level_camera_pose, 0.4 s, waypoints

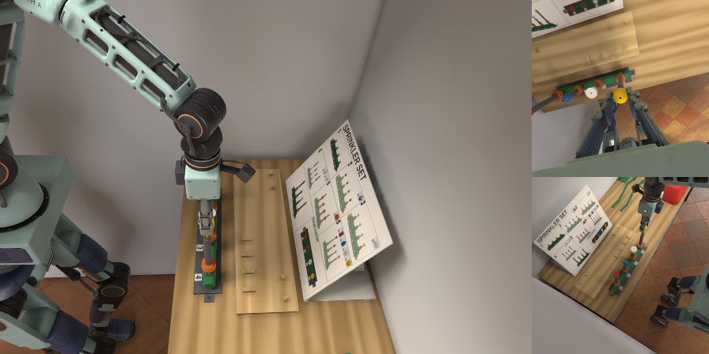R -77 657 492, 0 100 0, 8 0 -100, 28. Base. Camera 912, 6 72 69, 100 -8 0
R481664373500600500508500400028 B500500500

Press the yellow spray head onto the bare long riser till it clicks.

R480667373500600500508500400001
